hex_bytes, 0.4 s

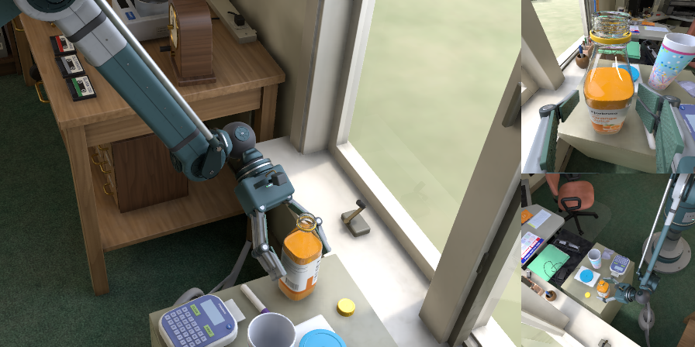R 159 1130 938, 50 50 -71, -82 -1 -58, 120. Camera 1233, 4 68 73, 100 -6 0

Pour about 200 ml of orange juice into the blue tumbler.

8048028407F4805800991
